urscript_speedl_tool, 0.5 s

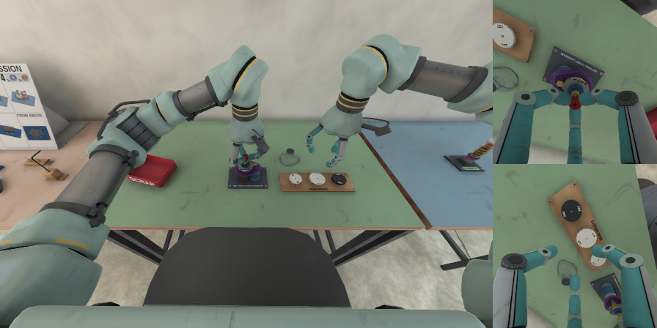R 237 347 351, 0 100 0, -87 0 -50, 61, tips 0 -39 146, 33 19 147, -33 19 147. L -3 360 343, 0 100 0, -55 0 -83, 13, tips 0 15 132, 13 -7 132, -12 -7 132. Base. Head 0 48. Camera 456, 0 75 66, 100 0 0

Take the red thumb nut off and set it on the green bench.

speedl(in_tool([0.000, 0.000, 0.000, 0.00, 0.00, 0.00]), a=5) # right
rq_move(145) # right
set_thumb([0.000, 0.000, 0.000]) # right
set_index([0.000, 0.000, 0.000]) # right
set_middle([0.000, 0.000, 0.000]) # right
speedl(in_tool([-0.008, 0.002, -0.029, 0.00, 0.00, 0.09]), a=5) # left
rq_move(254) # left
set_thumb([0.000, 0.000, 0.000]) # left
set_index([0.000, 0.000, 0.000]) # left
set_middle([0.000, 0.000, 0.000]) # left
set_base([0.000, 0.000, 0.000])
set_head([0.00, 0.00])
